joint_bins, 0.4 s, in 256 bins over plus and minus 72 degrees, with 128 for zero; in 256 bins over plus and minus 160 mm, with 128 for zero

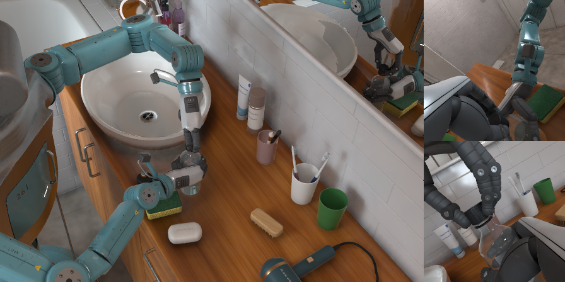R joints 73 5 -81 87 16 -25 123, 513 238 89, -17 94 -31, 98 18 0, 12, tips 14 28 122, 20 58 122, 3 52 123. L joints 102 60 -71 108 104 -70 -15, 515 206 176, 0 -3 -100, -46 89 -2, 18, tips 16 -29 124, 17 -61 125, 4 -62 124. Torso joints 183. Camera 820 -740 1190, -18 68 -71, 96 27 2

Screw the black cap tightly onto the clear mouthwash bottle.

128 128 128 128 128 128 128 0 128 128 128 128 128 128 128 128 128 124 112 134 101 150 100 67 5 127 128 128 128 129 128 128 128 128 128
